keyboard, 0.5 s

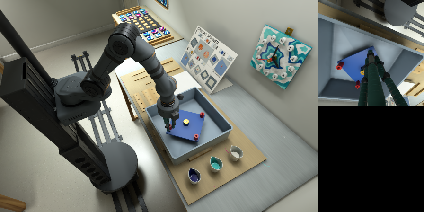R -15 806 516, 0 100 -1, -100 0 2, 20. Base. Camera 1737, -7 77 63, 100 9 0

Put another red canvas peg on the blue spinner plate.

> a2 f12 w2 x7
